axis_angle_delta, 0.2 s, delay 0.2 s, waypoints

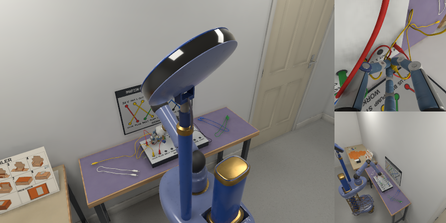R 579 -48 96, 52 44 -73, 56 48 68, 6, tips 0 -8 144, 12 4 146, -12 5 146. Base. Camera -504 500 1157, 69 -44 -57, -57 -82 -6

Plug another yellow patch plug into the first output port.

position: -0.7 -0.4 -0.8; rotation: -1.00 -0.05 0.07 4.7; gripper: 0.0; thumb: 0.0 0.0 0.0; index: -0.7 -0.2 -0.3; middle: 0.8 -0.2 -0.3
base: 0.0 0.0 0.0
